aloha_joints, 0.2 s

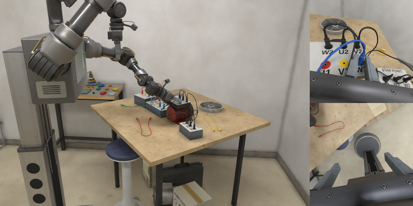R joints 139 -4 -87 109 -69 45 -147, 312 55 523, 0 0 -100, 0 -100 0, 110. L joints 73 45 -114 96 7 -58 -74, 683 339 176, 87 15 -47, 17 -99 -1, 16. Torso joints 847. Base. Camera 367 -1183 709, 10 94 -34, 99 -10 0
[1.269, 0.789, -1.983, 1.668, 0.119, -1.013, -1.296, 0.15, 2.417, -0.075, -1.512, 1.896, -1.204, 0.778, -2.564, 1.00, 0.847, 0.000, 0.000, 0.000]

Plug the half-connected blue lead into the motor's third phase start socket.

[1.269, 0.792, -1.970, 1.668, 0.092, -1.005, -1.284, 0.23, 2.418, -0.074, -1.510, 1.899, -1.204, 0.778, -2.561, 1.00, 0.847, 0.000, 0.000, 0.000]
